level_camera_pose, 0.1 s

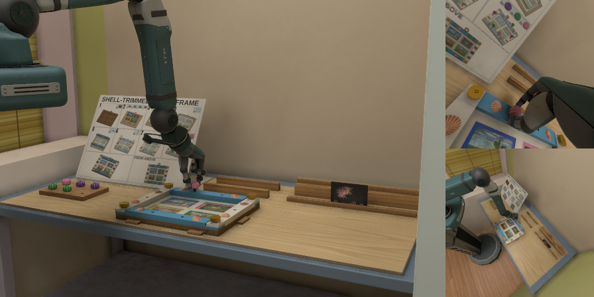R -90 396 1493, 4 100 0, 65 -2 76, 12, tips 15 28 124, 15 65 125, 7 45 63. Base. Camera 1259, 0 19 98, 100 1 0
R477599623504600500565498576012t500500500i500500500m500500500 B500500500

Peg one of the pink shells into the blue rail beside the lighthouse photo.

R477599623504600500565498576000t502519494i503483494
